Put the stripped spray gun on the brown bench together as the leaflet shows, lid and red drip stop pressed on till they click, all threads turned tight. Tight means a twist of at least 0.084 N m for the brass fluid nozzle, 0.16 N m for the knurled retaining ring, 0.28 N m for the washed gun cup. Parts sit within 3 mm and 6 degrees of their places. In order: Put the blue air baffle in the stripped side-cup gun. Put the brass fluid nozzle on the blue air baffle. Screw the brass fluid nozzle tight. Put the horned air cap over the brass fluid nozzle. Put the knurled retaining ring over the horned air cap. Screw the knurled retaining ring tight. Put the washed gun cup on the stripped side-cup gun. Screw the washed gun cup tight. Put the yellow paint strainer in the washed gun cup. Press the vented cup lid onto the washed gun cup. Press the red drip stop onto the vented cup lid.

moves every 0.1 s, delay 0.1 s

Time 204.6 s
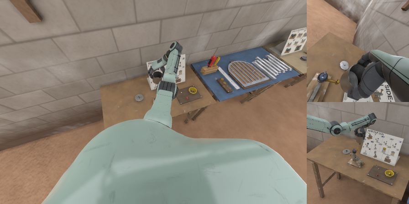C561 R504665405500600500400500498076t520505649i530600650m508601650r487552567e512616328

R501505484
R501508485
R501511490
R500513495
R500511498499499500500
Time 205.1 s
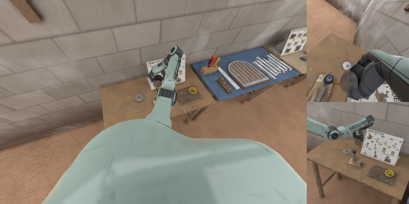C560 R505670399500600500400500498076t520505649i531600650m508601650r487552567e512625323

R500508499
R500503500500500500500
hold
hold
hold
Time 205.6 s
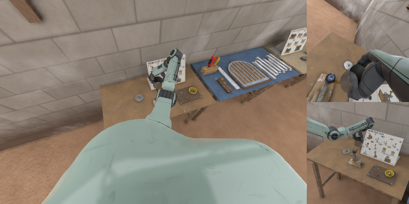C560 R505673398500600500400500497076t520505649i531600650m508601650r487552567e512624322

R499502500
R499504500
R499505500
R500504500
R500502500
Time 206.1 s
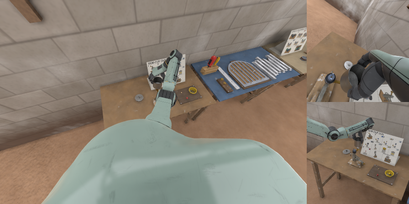C560 R505675398500600499400500497076t520506649i531601650m508602650r487552567e512625322

hold
hold
R501501501500514501500
R501501501500529500500
R501501501500534500500
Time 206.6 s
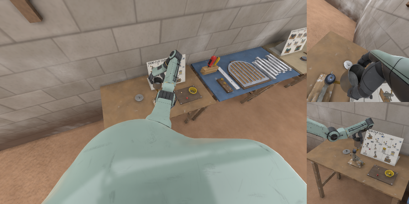C560 R505675398500600499401500512076t520506649i531601650m508602650r487552567e511631317

R502501501501537501500
R502501501501540501500
R502501500500541500500
R502501500500541500500
R502501500501540500500
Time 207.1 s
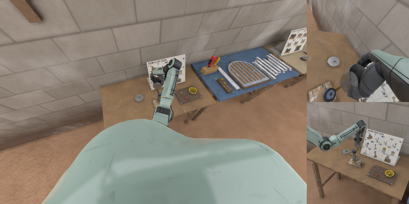C560 R505675399500600499434501575076t520506649i531601650m508602650r487552567e505647300

R502501499501539500500
R502501499501538500500
R502501499500537500500
R502501498500537499500
R501501498501537499500
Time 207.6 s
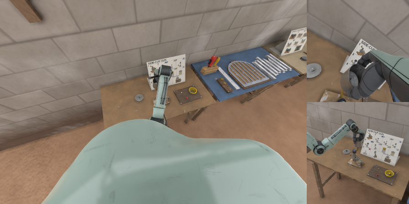C560 R505675399499600499502501600076t520506649i531601650m508602650r487552567e496654291

R501501498501537499500
R501501498500537499500
R501501498500538499500
R501501498500539499500
R500501498500539499500
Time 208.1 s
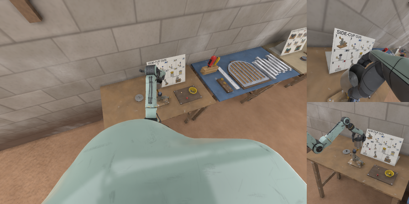C561 R505675399499600500567500574076t520506649i531601650m508602650r487552567e488652295

R500501498500540499500
R500501498500542499500
R500501498499531499500
R499501498499514499500
hold
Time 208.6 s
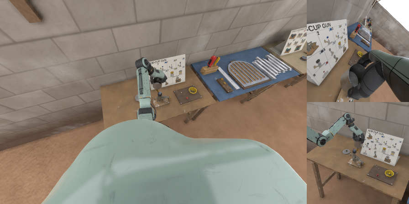C561 R506675398500600500598500518076t520506649i531601650m508602650r487552567e483644307

Ri498489500m501489498
R500499499500500500500
hold
hold
hold
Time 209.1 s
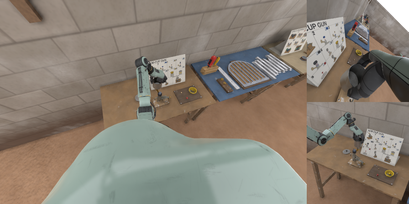C561 R506675398499600500599501517076t520506649i531601650m509602650r487552567e483644307

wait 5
R499501499500499500500t500512500i499493500m500493499
R499501498500497499500t500503500i500498500m500498500
R499501498500496499500t500499500i500501500m500501500
R499501499500493500500
R499501500500480500500t499499500m500501500
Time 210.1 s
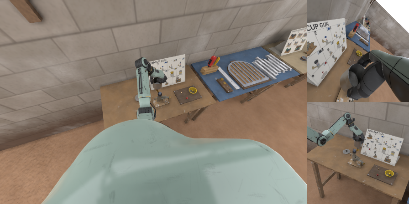C560 R505675398500600500597500523080t521505649i531603650m509604650r487552567e484645305

R500501500500466500500t499499500i500501500m500501500
R501500499500460500500t499496500i500503500m500503500
R500499499500460500500t499495500i500508500m500508500r500498504
R500499500501461501500i500508500r500497507
R500500501501462501500t500499500i500504500m499504500r500497509
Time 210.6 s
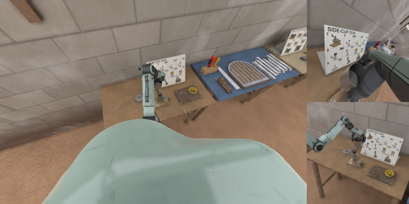C560 R505676398500600499558501581092t520499649i531611650m509611650r487550571e490653293

R500500501501463501500t500502500r500499507
R500500500500464501500t500502500r500500505
R501499500501463501500r500500503
R501499501501463501500
R501499501500463501500
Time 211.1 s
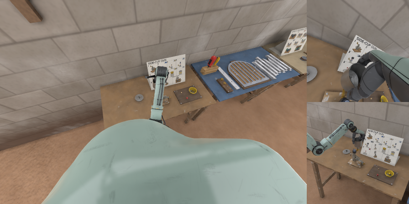C560 R505676398500600499491501600092t520501649i531611650m508612650r487548579e498654292

R500499501500463501500
R500499501500462501500
R500499500500461501500
R500499500500460501500
R501499500500460501500
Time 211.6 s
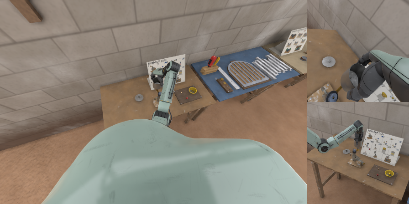C560 R505676398501600500421501561092t520501649i531611650m508612650r487548579e507645304

R501499500500461501500
R500499501500462501500
R500499500500468500500
R500498500499482500500
hold
